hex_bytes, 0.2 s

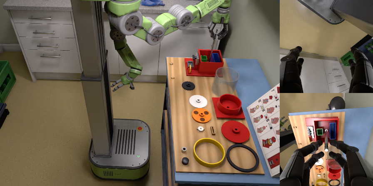R 453 819 1320, 0 100 -1, 100 0 -7, 17, tips 18 -17 147, 18 17 147, -18 14 146, -18 -14 146. L -119 1349 1448, -43 87 26, -82 -25 -51, 126, tips 18 74 147, 18 -74 147, -18 -74 147, -18 74 147. Base. Camera 1939, 1 70 71, 100 -1 0

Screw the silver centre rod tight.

80E85980B7F87FB2E4DD38008008008008008008008127FE8007EE7FE800800800800800800000800800800800800800800800800800800800800800800
